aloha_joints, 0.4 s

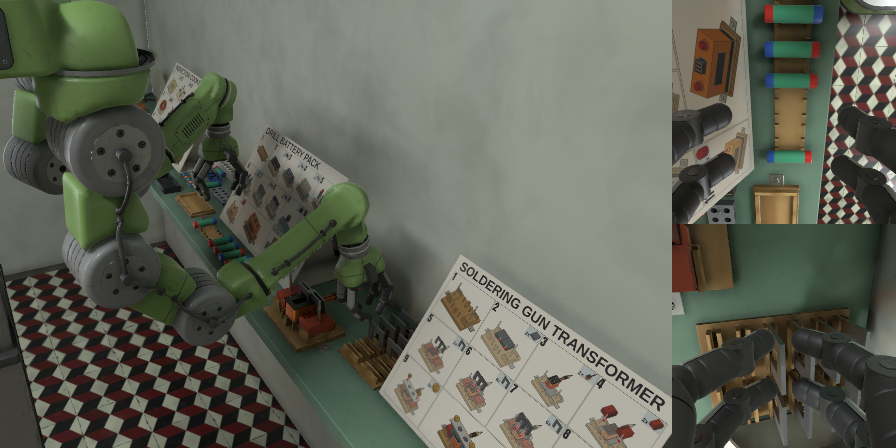R joints -7 -4 36 84 134 124 143, 547 -153 96, 28 -1 -96, 96 0 28, 10, tips 18 -13 147, 18 13 147, -18 13 146, -18 -13 147. L joints 25 -15 68 65 107 163 81, 442 368 154, 0 0 -100, -100 1 0, 66, tips 18 41 146, 18 -41 146, -18 -41 146, -18 41 147. Torso joints 744. Base. Camera -44 -915 787, 49 74 -47, 85 -52 6
[0.443, -0.267, 1.186, 1.142, 1.860, 2.846, 1.407, 0.52, 0.018, 0.041, 0.146, 0.018, -0.041, 0.146, -0.018, -0.041, 0.146, -0.018, 0.041, 0.147, -0.122, -0.075, 0.630, 1.464, 2.343, 2.157, 2.497, 0.08, 0.018, -0.013, 0.147, 0.018, 0.013, 0.147, -0.018, 0.013, 0.146, -0.018, -0.013, 0.147, 0.744, 0.000, 0.000, 0.000]

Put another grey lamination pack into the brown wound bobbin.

[0.442, -0.267, 1.186, 1.142, 1.859, 2.846, 1.408, 0.53, 0.018, 0.041, 0.146, 0.018, -0.041, 0.146, -0.018, -0.041, 0.146, -0.018, 0.041, 0.147, -0.101, -0.074, 0.585, 1.474, 2.408, 2.072, 2.534, 0.08, 0.018, -0.013, 0.147, 0.018, 0.013, 0.146, -0.018, 0.012, 0.147, -0.018, -0.013, 0.147, 0.744, 0.000, 0.000, 0.000]
